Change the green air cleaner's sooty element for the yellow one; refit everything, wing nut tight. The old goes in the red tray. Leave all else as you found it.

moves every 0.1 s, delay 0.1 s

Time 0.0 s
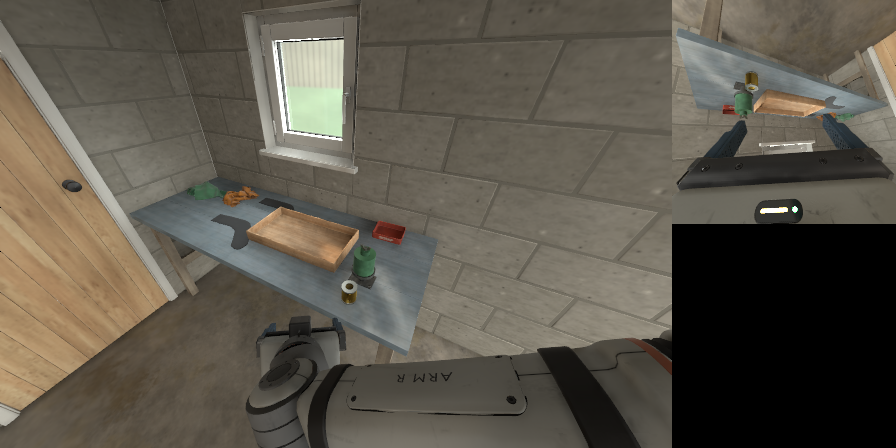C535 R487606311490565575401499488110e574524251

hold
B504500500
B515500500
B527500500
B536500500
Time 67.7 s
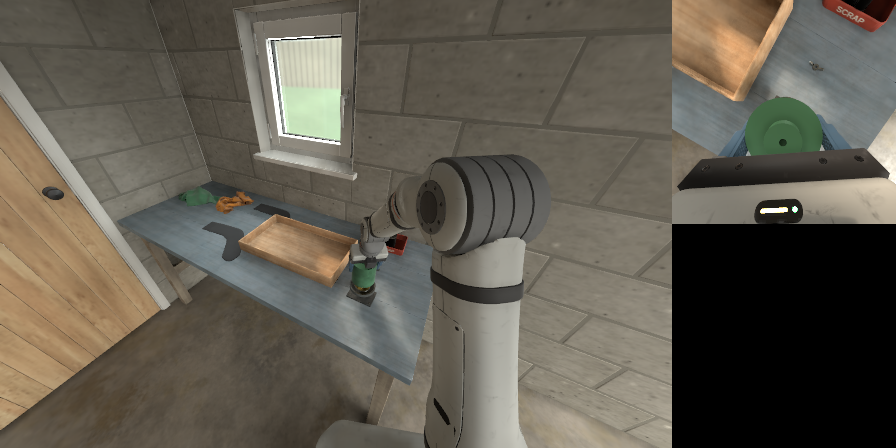C535 R526648388496596529599500514084e539530301

R500508500
hold
hold
hold
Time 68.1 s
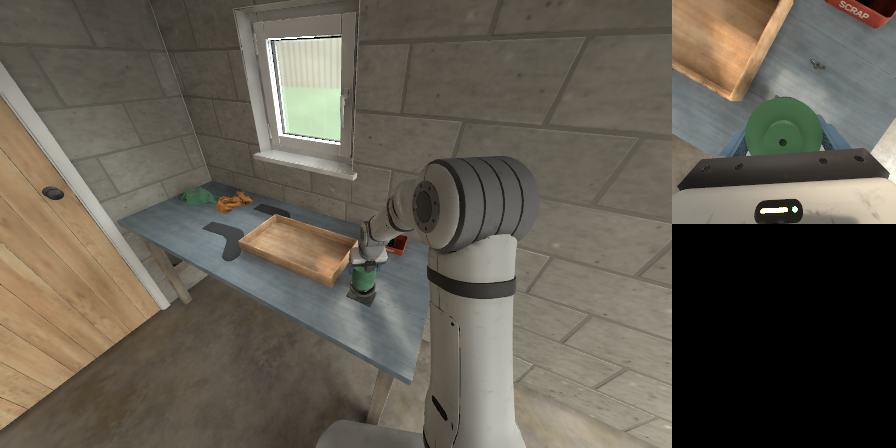C535 R526651389496596529599500514084e538531304

hold
R500507500
R500513500
R500515500
R500512499
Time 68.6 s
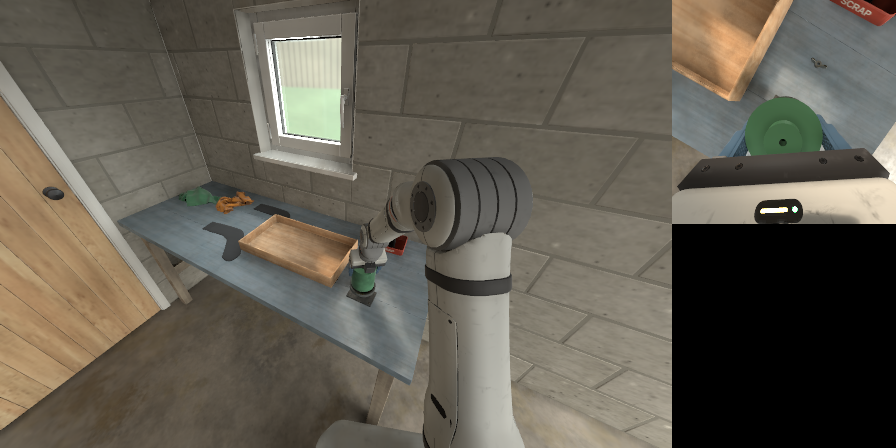C535 R526654389496596529599500514084e538533306

R500507499
hold
hold
R500500500500500500526
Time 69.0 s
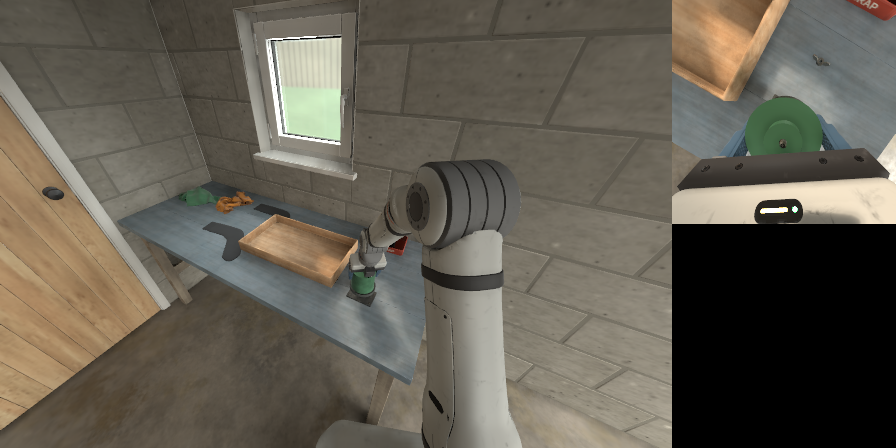C535 R526657389496596529599500514084e538534308

R500499500
hold
hold
hold
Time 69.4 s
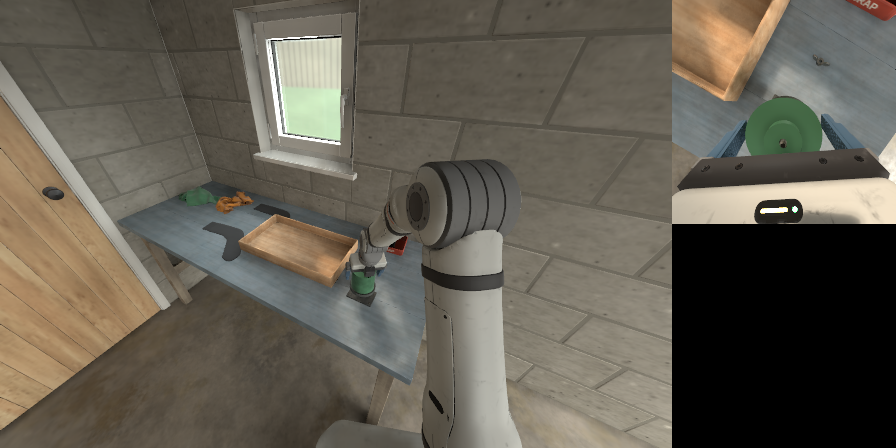C535 R526657389496596529599500514110e538534308

hold
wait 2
R501489496499498499500
R502476493499496499500
R504463495498493498500
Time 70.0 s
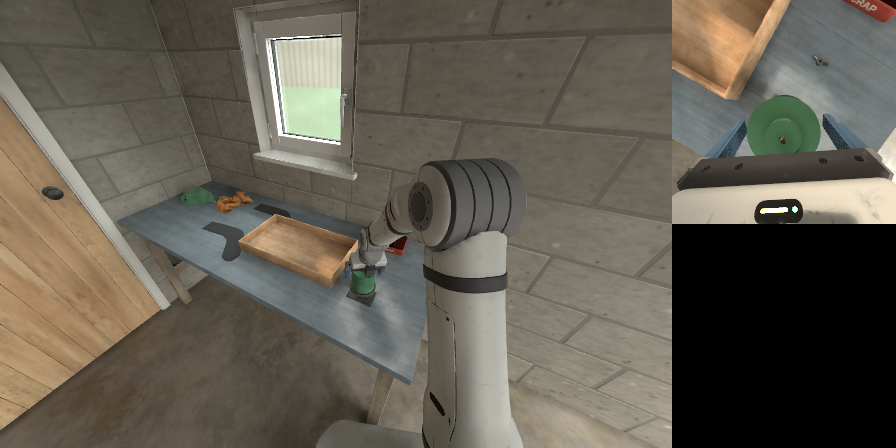C535 R526652387496596528599499517110e538532304

R507457500497490496500
R512458514496488495500
R517465527495487495476
R520479538494486495500
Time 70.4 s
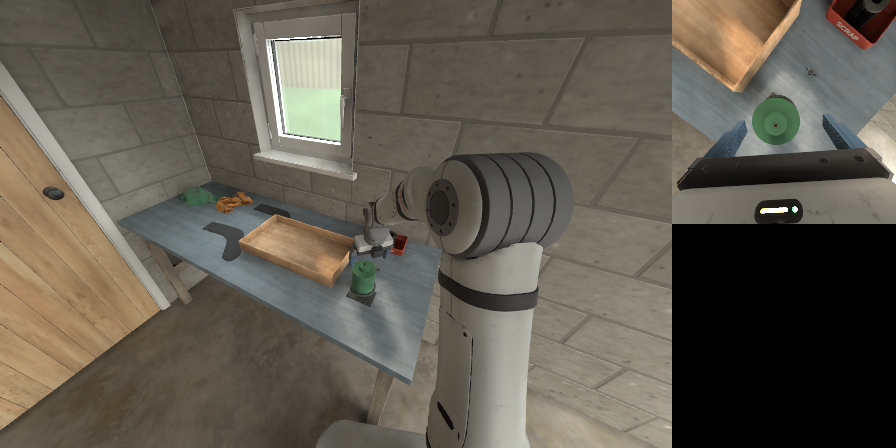C535 R531635393498597523594495534110e541530301

R521492543494486496460
R520507543494485496460
R519520540494484496460
R515533533494483497462
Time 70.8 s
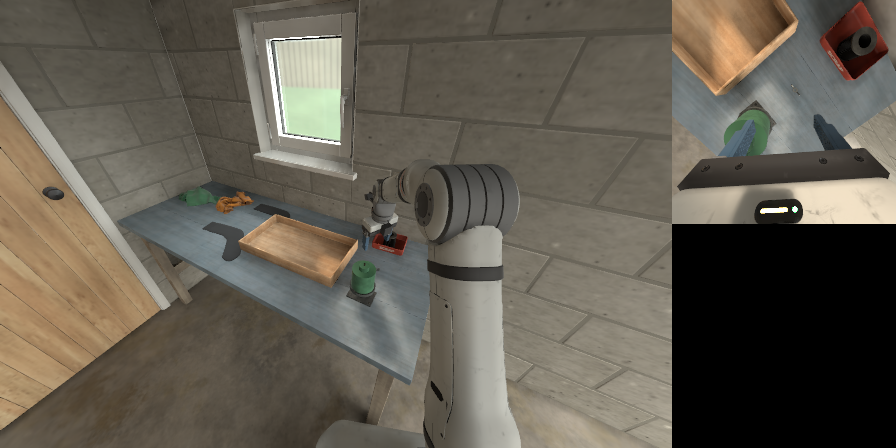C535 R539637410499599513584494555075e543540318

R512541526495482498500
R508547518495482498500
R505550512496484498500
R503549506496486499500
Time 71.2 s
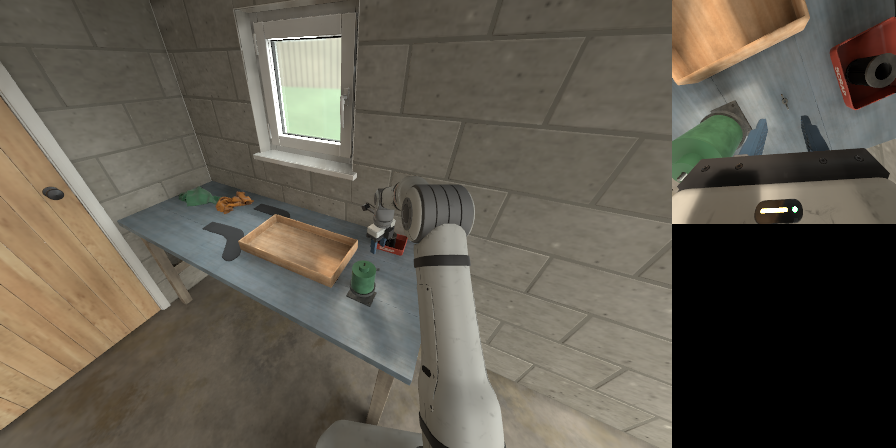C535 R543656419500600504567497574046e544555333

R502545502497488499500
R501535500498491500500
R499524499499494500500
R500512500
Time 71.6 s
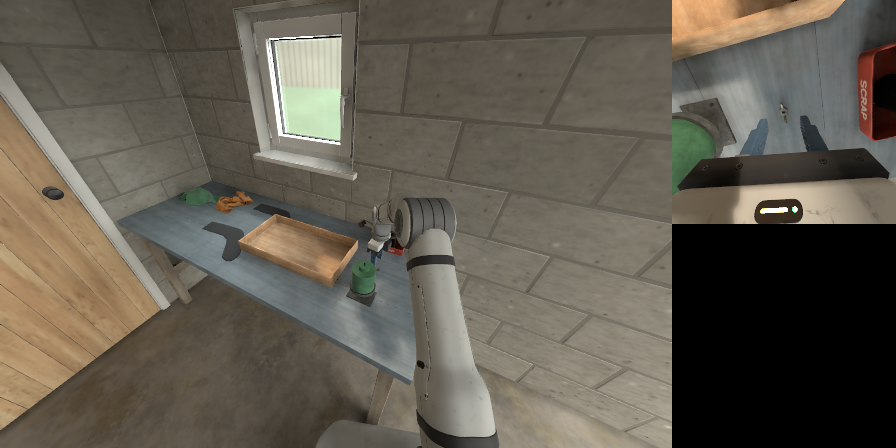C535 R543672419500600500555500583046e544564340

hold
hold
R500499499
R500500499500500500492
R500507500
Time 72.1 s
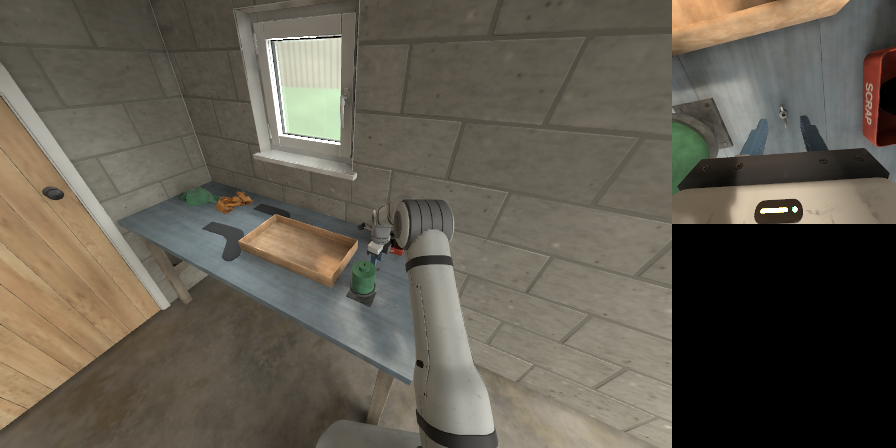C535 R543673420500600500555500584045e544564340

R500514500
R500518500
R499518500
R499515500
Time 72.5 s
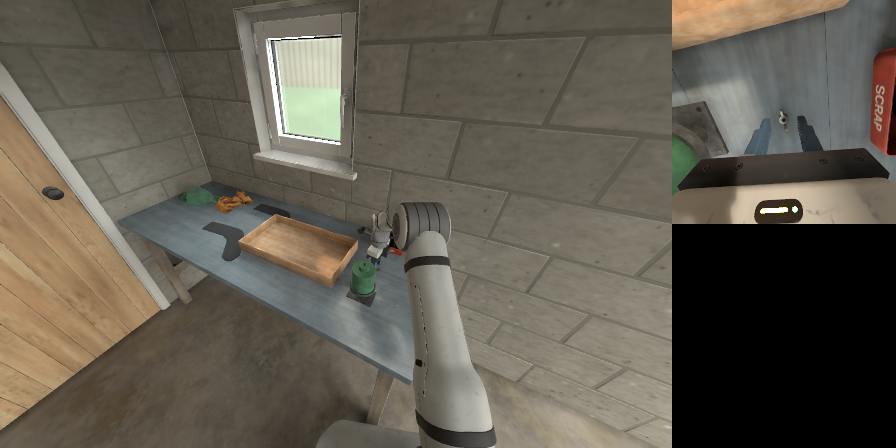C535 R543679420500600500555500584038e544568343

R500511500
R500505500
hold
hold
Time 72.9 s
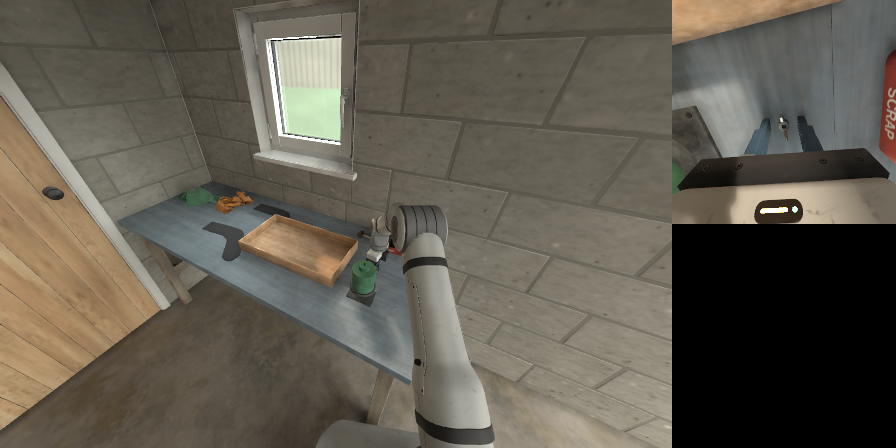C535 R543682420500600500555500584038e544570344

hold
R501499500500500500462
hold
R500500500
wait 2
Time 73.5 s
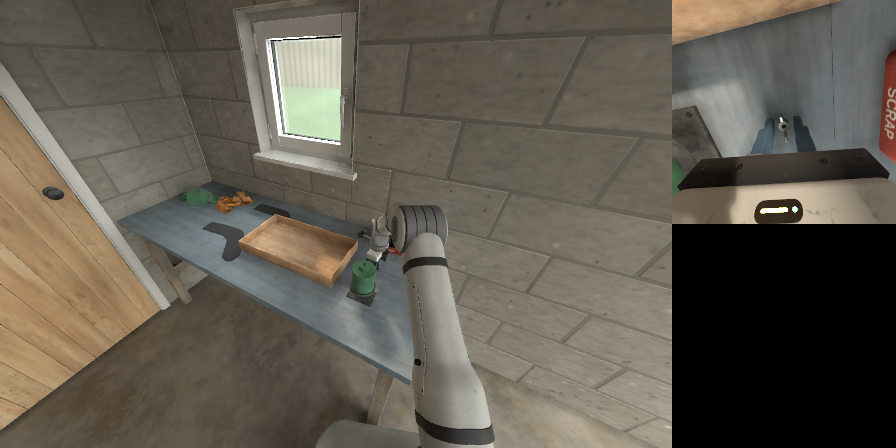C535 R543682420500600500555500584022e544570344

hold
hold
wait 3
R500486499500499500500
R499472498500497500500
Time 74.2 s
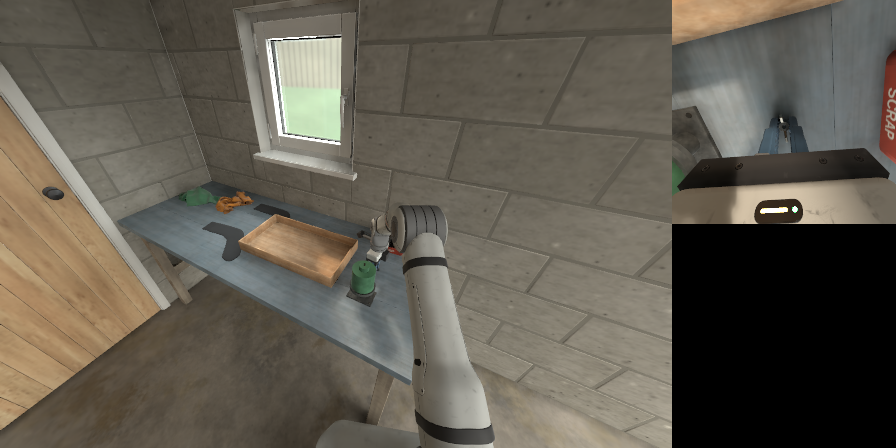C535 R543683420500600500555500584014e544570344

R497457494500493500500
R494451489500489500500
R491448484500486500500
R488450478499484500500
